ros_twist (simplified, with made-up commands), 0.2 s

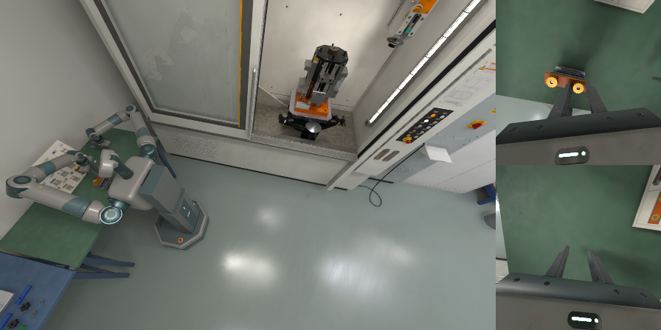R 580 -318 78, 0 0 -100, 100 -1 0, 46. L 502 -80 136, 0 0 -100, 33 -94 0, 36. Base. Camera -731 395 1460, 5 -52 -85, -98 -18 5

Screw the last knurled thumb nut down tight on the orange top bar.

right_twist: {linear: {x: 0.000, y: 0.000, z: 0.000}, angular: {x: 0.00, y: 0.00, z: 0.00}}
right_gripper: {position: 0.046}
left_twist: {linear: {x: 0.001, y: 0.003, z: -0.001}, angular: {x: -0.01, y: 0.01, z: 1.96}}
left_gripper: {position: 0.036}
cmd_vel: {linear: {x: 0.000, y: 0.000}, angular: {z: 0.00}}
